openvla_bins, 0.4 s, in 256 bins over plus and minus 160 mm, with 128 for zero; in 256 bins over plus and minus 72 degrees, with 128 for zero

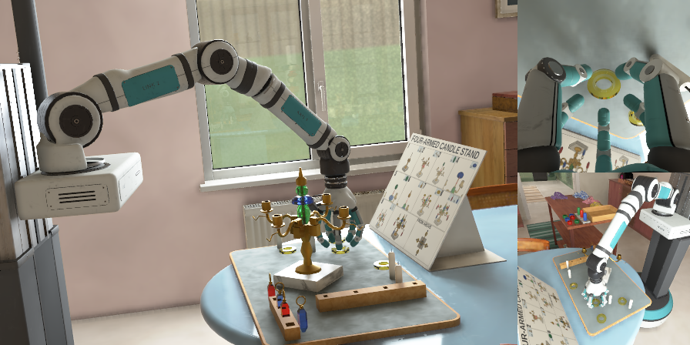R 218 183 1738, 9 98 18, 19 -19 96, 57, tips 0 -37 147, 35 -11 147, 21 30 147, -21 30 147, -35 -11 147. Base. Camera 543, -9 -98 -17

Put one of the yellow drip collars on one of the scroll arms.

129 142 130 127 128 128 93 128 128 128 128 128 128 128 128 128 128 128 128 128 128 128 128 128 128
